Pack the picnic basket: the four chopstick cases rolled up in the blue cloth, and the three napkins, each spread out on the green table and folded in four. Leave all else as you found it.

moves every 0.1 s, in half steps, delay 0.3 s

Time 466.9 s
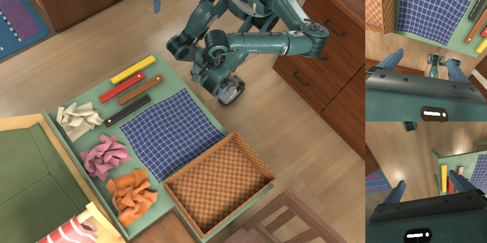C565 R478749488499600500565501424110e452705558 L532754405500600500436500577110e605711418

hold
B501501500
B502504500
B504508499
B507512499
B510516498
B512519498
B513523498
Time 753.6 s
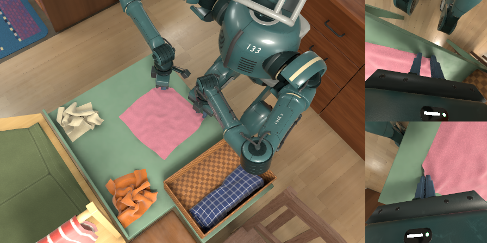C565 R494803429499600500492500400002e458731492 L530803399500600499574500433023e560732333

hold
L499506502500500500495
L498506503
hold
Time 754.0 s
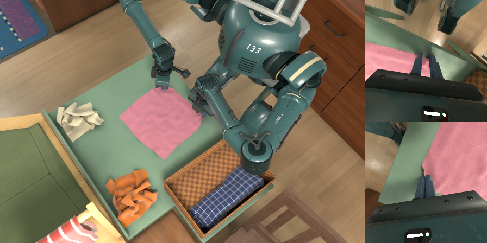C565 R494803429499600500492500400002e458731492 L530803400500600500574500433019e560732333

hold
L499506502501500498496
hold
L499504502501500498497
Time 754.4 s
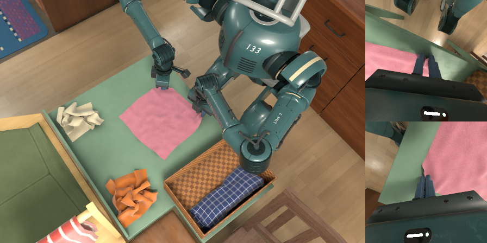C565 R494803429499600500492500400002e458731492 L529803400500600499574500433014e560732334

L498506503
L496506502500500500495
hold
L497506500
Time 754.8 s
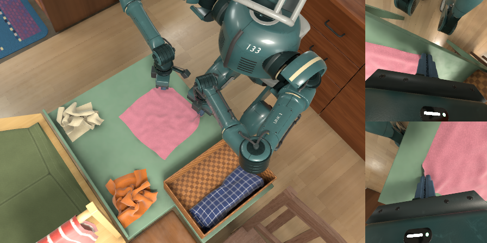C565 R494803429499600500492500400002e458731492 L529803400500600500574500433003e559732334

hold
L499504502
hold
hold
L500506500
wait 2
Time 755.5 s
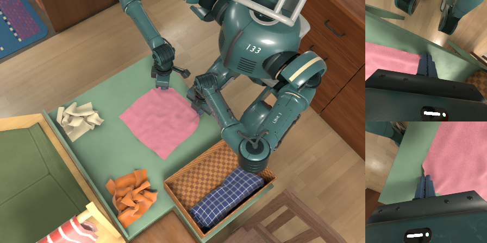C565 R494803429499600500492500400002e458731492 L529803401500600499574500433002e559732334

R497502498500504497500 L497502498
R495496496500506497500 L494496495503500500500
R490484493499510494500 L490486490504500498500
R487472488500514493500 L488474486504500498500
R485466484500520490500 L483468483504500495500
R481466481501522488500 L479466477505500494500
R477466481503524490500 L478468476506500495500
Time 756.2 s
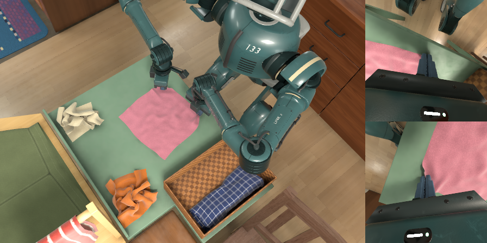C565 R493801428502600500487500401002e458730493 L528801400501600501574500433002e560732333

R478466479504528488500 L476468475505500496500
R478468479504528488500 L475470474504500495500
R477470478504528488500 L475470474504502495500
R477476478504528488500 L475476474506502495500
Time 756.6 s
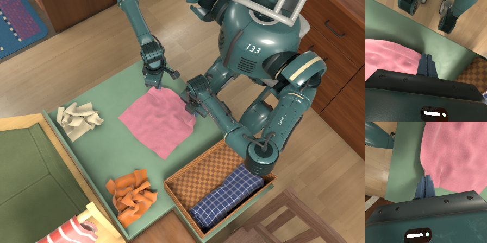C565 R489794424510600500471503404002e458728494 L524794395504600505574500433002e564729331

R477482478505528486500 L475480474506500495500
R477488478507528488500 L475488474505500494500
R477492478507528488500 L475494474504500495500
R477496478508528489500 L476498475505500496500
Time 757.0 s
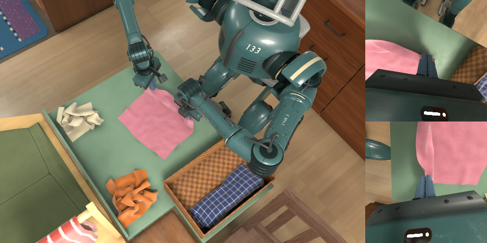C565 R484787419519598500453509412002e458727492 L518788390508599509573500432002e565728330

R477498478508528489500 L476498475505500496500
R478500476509528487500 L475498474505500494500
R478500479509528487500 L475500474505500494500
R477500478509530487500 L475502474505500496500e495502504
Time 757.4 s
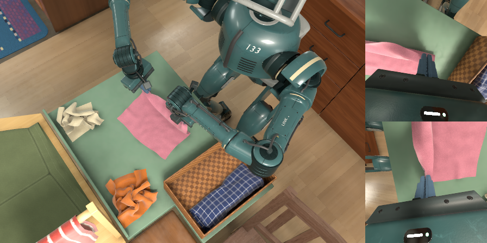C565 R479785414528596500437519425002e458728489 L513786384512598513573500432002e565729330

R477502478511530488500e502500477 L476502475505500496500e491500506
R478506479511528488500 L475504474504500495500
R477510478511526488500 L477512473505502494500
R477520478514526488500 L476520475506502495500
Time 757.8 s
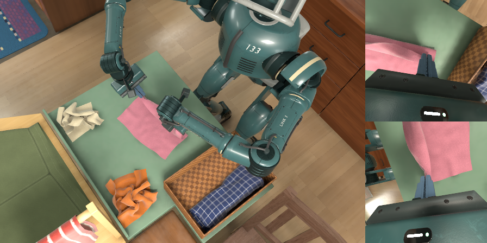C565 R474785409538593500425531442002e458730484 L508785378516597517573500432002e564730331

R477526478514528488500 L475526474505500496500
R478528479513528489500 L475528474504500495500
R478530479513526489500 L476530475504500495500
R478532479515526489500 L476532475505500496500
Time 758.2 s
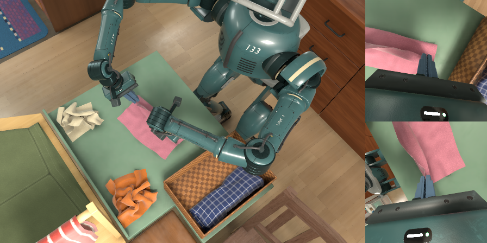C565 R470787404546589500418543462002e459731478 L503788373520596521573500431002e561733333

R480534480515524489500 L478534476505500496500
R483530483513522489500 L481532479504500495500
R485528487510518493500 L485528484502500497500
R490520490508512496500 L490520490
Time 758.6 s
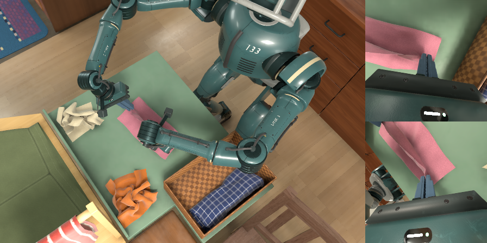C565 R465793400554584500417553484002e460736470 L497794367523594525573500431002e557737335

R495512494504506498500 L495512494500500500500
R497506498 L498506496
hold
hold
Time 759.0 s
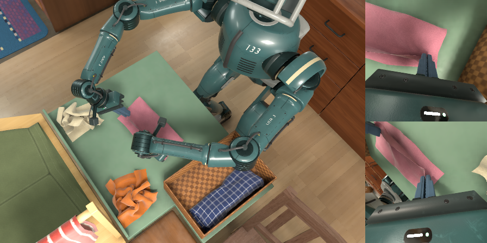C565 R462799396559581499419559500002e462741463 L494800363526593527573500431002e554741338

L500496500
L500492500
L502484501e498488499
L503478502e502482497
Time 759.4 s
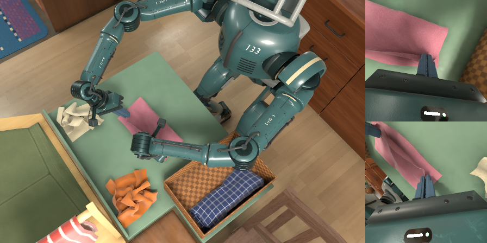C565 R461800396559581499419559500002e462742462 L494800363526593527573500431002e553742339

L503476502
L505476504501500498500
L508478509
L513480509
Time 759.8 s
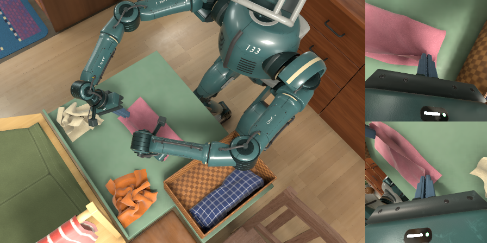C565 R461800396559581499419559500002e462742463 L494797363526593527573500431002e554740338

L516492512502500497500
R500502500 L516504512505498494500
L515514511509500492500
R497502500 L510520507510500490500
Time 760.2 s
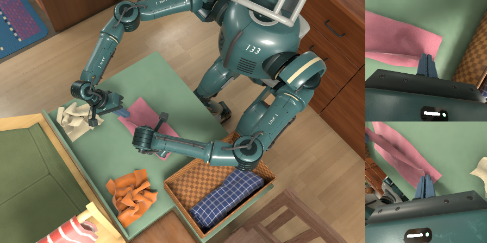C565 R461800396559581499419559500002e462742463 L496792365526592528573500431002e555737337

R497502500 L503522502508500489500
R497504500 L500524497507500490500
L495524494
L493522492502500497500
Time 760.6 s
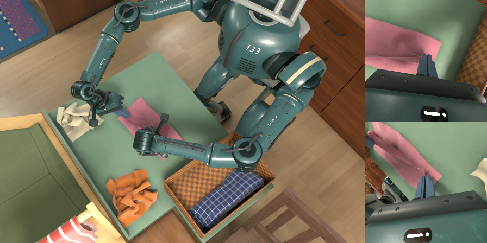C565 R461800396559581499419559500002e462742462 L498795367531589534573500432002e555740337

L493516492
L495510494
hold
hold
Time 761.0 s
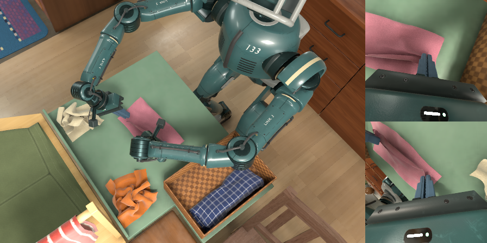C565 R461801396559581499419559500002e462742462 L497800366535586537573500432002e553744339

hold
L500500500500500500500
hold
hold
hold
L500500500
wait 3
R499502502500502500510 L500500500500500500510
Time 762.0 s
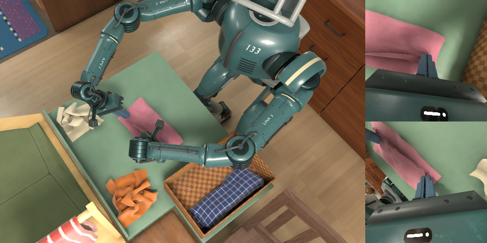C565 R461801396559581499419559500002e462742462 L497800366535586537573500432002e552744340

R499500502500502500505 L500502500500500500505
L501504498
L500506497498500499500
R500500497500498500497
L500502500
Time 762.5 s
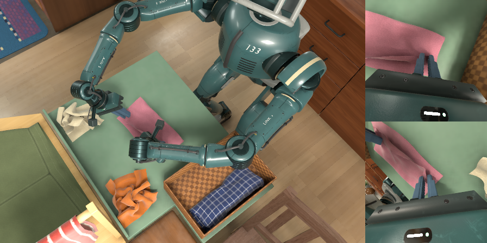C565 R461800396559581498419559501006e462742463 L497800366535586537573500432010e552744340

R500500500501500498509 L500502500500500500509
hold
R497498500500500500512 L500502500500500500514
R497498500
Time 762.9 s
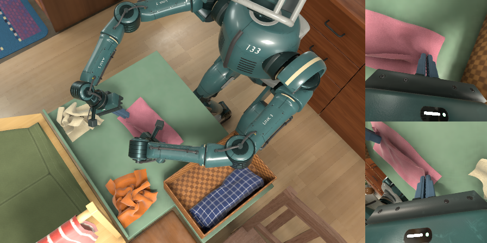C565 R461800396559581499419559500002e462742462 L497800365535586536573499432004e552745340

R496500502502500501503 L498500499500500500504
R496500502
hold
R497500500
